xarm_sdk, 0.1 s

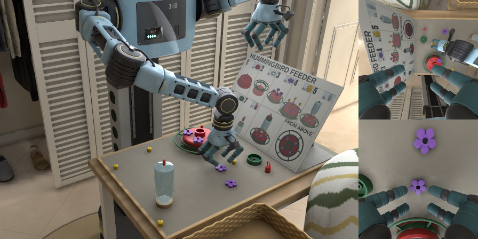R 467 0 30, 0 0 -100, -17 -98 0, 32, tips 19 -25 109, 19 24 109, -19 24 110, -19 -24 109. L 446 157 378, 0 0 -100, 0 -100 0, 45, tips 19 31 115, 19 -31 115, -19 -31 115, -19 31 115. Base. Camera 1225 -672 711, -73 50 -46, 55 83 1
right.set_servo_cartesian([467.2, -0.5, 29.6, -179.9, 0.1, -9.9])
right.set_gripper_position(247)
right.move_thumb(18.6, -24.5, 109.1)
right.move_index(18.6, 24.1, 109.4)
right.move_middle(-18.6, 24.2, 109.5)
right.move_ring(-18.6, -24.1, 109.3)
left.set_servo_cartesian([446.2, 156.7, 378.1, 180.0, 0.1, 0.0])
left.set_gripper_position(346)
left.move_thumb(18.5, 30.8, 114.7)
left.move_index(18.6, -30.8, 114.7)
left.move_middle(-18.6, -30.8, 114.7)
left.move_ring(-18.6, 30.9, 114.7)
base.move(0.0, 0.0, 0.0)

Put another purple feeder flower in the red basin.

right.set_servo_cartesian([465.3, -0.4, 12.2, -179.9, 0.2, -9.9])
right.set_gripper_position(246)
right.move_thumb(18.6, -23.9, 108.9)
right.move_index(18.6, 24.8, 109.1)
right.move_middle(-18.6, 23.9, 109.3)
right.move_ring(-18.6, -24.8, 109.0)
left.set_servo_cartesian([446.3, 156.8, 378.1, 180.0, 0.1, 0.0])
left.set_gripper_position(347)
left.move_thumb(18.5, 31.5, 115.1)
left.move_index(18.6, -30.9, 114.7)
left.move_middle(-18.6, -30.9, 114.7)
left.move_ring(-18.6, 31.0, 114.6)
